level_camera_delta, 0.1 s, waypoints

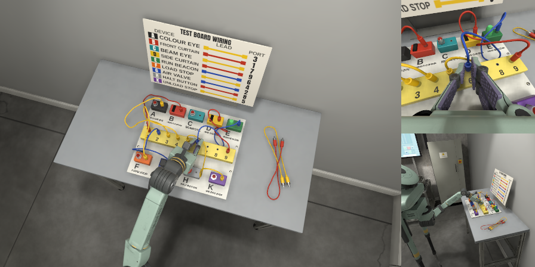R -24 1085 352, 40 61 69, 86 2 -51, 13. Base. Camera 2020, -1 94 34, 100 1 0

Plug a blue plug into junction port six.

R501513500501500499495
